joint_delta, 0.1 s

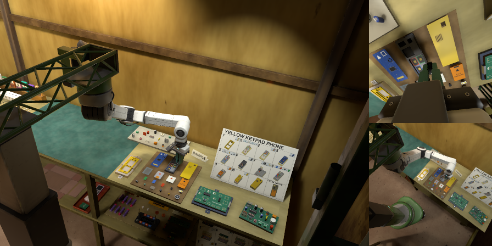R joints -20 53 92 97 -53 -92 -65, 664 -261 936, 0 0 -100, -20 -98 0, 11. Torso joints 591. Base. Camera -507 -770 2084, 76 32 -57, 43 -90 7

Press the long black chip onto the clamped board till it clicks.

R558511497482489509558489 B500500500
